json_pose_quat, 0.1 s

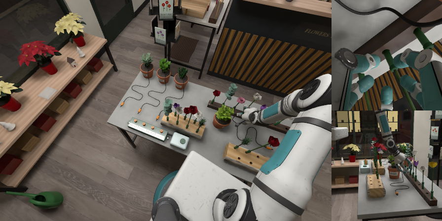R 667 27 107, 56 11 -82, 81 15 57, 40, tips 0 -29 147, 27 -9 146, 16 23 147, -16 23 147, -26 -8 146. Base. Camera -3 223 993, 39 27 -88, 56 -83 0
{"arm": {"position": [0.667, 0.027, 0.107], "rotation": [0.190, 0.608, 0.736, 0.230], "gripper": 0.040, "thumb": [0.000, -0.029, 0.147], "index": [0.027, -0.009, 0.146], "middle": [0.016, 0.023, 0.147], "ring": [-0.016, 0.023, 0.147], "little": [-0.026, -0.008, 0.146]}, "base": [0.000, 0.000, 0.000]}

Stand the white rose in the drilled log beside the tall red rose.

{"arm": {"position": [0.689, 0.033, 0.096], "gripper": 0.041, "thumb": [0.000, -0.028, 0.147], "index": [0.026, -0.009, 0.146]}}
